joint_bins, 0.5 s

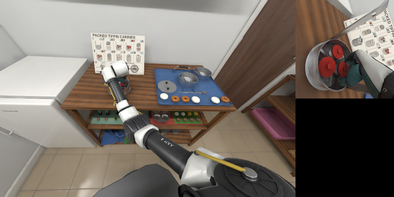R joints 59 -15 64 -22 -76 -12, 714 -143 42, 6 -31 -95, 98 20 0, 39, tips 15 10 124, 15 84 125, 6 43 71, -10 41 62, -22 40 56. Torso joints 233. Base. Head -25 40. Camera 137 -38 507, 60 -32 -73, -42 -91 6

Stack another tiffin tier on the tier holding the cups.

136 127 131 129 117 126 105 128 128 128 128 128 128 128 128 128 128 127 130 129 128 130 128 128 128 128 128 128
